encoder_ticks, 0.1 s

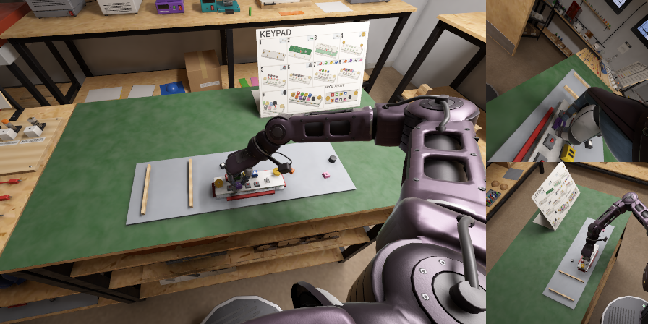R joints 80 63 -103 110 107 -38 -46, 422 -149 55, 1 5 -100, 21 98 6, 5, tips 12 25 105, 13 48 105, 6 37 53, -9 36 47, -18 35 43. Torso joints 723. Base. Head -24 52. Camera 120 -33 557, 57 -25 -78, -40 -92 0
2959,2760,874,3299,3266,1612,1525,5,12,25,105,13,48,105,6,37,53,-9,36,47,-18,35,43,723,0,0,2048,1779,2635

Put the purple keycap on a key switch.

2959,2759,875,3297,3267,1611,1524,4,12,24,105,13,48,105,6,37,52,-9,36,47,-18,35,43,723,0,0,2048,1781,2635
